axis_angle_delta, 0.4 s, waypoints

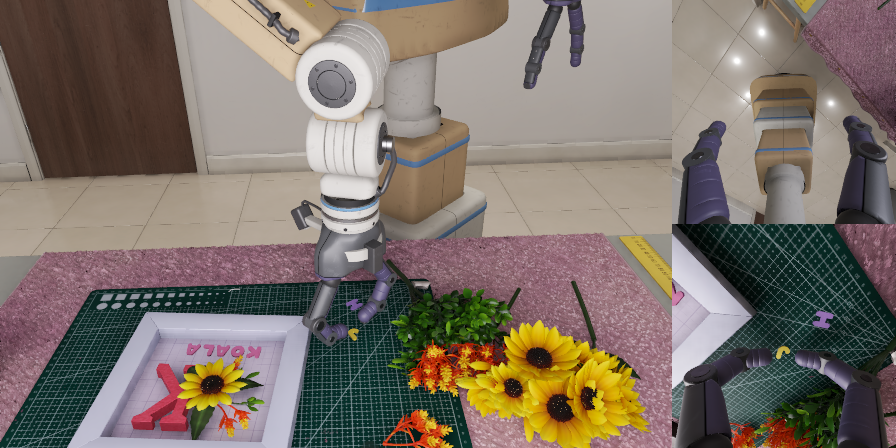R 300 -483 761, 0 0 -100, 5 100 0, 22, tips 0 -20 130, 0 19 130. L 284 -12 963, 0 0 -100, 0 -100 0, 126, tips 0 75 146, 0 -74 147. Camera 649 -847 1198, -62 61 -50, 71 70 -3

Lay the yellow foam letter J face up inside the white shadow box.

right position: 0.0 0.1 -0.9; rotation: 0.10 -0.97 0.24 0.2; gripper: 2.3; thumb: 0.0 0.0 0.0; index: 0.0 0.0 0.0
left position: 0.0 0.0 0.0
